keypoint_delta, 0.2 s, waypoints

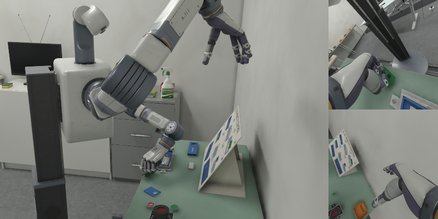R 175 146 926, 0 100 0, 91 0 40, 96, tips 15 -12 123, 21 106 124, 4 106 125, -13 107 122, -28 104 102. L -47 717 1276, -7 100 -6, 82 9 57, 0, tips 17 -35 106, 19 -56 108, 7 -43 69, -10 -41 61, -21 -40 56. Base. Camera 733, 1 31 95, 100 -3 0

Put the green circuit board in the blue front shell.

R500500500 L500495500t500498499i500502499m500500500r500500500l500500500 B500500500
